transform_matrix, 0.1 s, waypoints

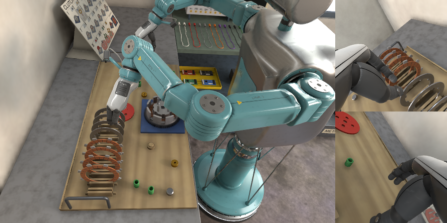R 535 -271 971, 0 0 -100, 91 42 0, 79, tips 15 0 124, 24 94 125, 6 94 125. L 615 194 1012, 21 -2 -98, -17 -99 -1, 4, tips 15 -33 125, 16 -60 125, 6 -44 75. Base. Camera 508 676 1552, -8 -69 -72, -100 4 8
right matrix: -0.424 0.906 0.000 0.535 0.906 0.424 -0.002 -0.271 -0.002 -0.001 -1.000 0.971; gripper: 0.079; thumb: 0.015 0.000 0.124; index: 0.024 0.094 0.125; middle: 0.006 0.094 0.125
left matrix: 0.963 -0.169 0.212 0.615 -0.168 -0.986 -0.022 0.194 0.212 -0.015 -0.977 1.012; gripper: 0.004; thumb: 0.015 -0.033 0.125; index: 0.016 -0.060 0.125; middle: 0.006 -0.044 0.075
base: 0.000 0.000 0.000

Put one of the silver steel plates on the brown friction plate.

right matrix: -0.424 0.906 0.000 0.535 0.906 0.424 -0.002 -0.270 -0.002 -0.001 -1.000 0.970; gripper: 0.080; index: 0.024 0.094 0.126
left matrix: 0.979 -0.042 0.200 0.625 -0.042 -0.999 -0.006 0.194 0.200 -0.003 -0.980 1.007
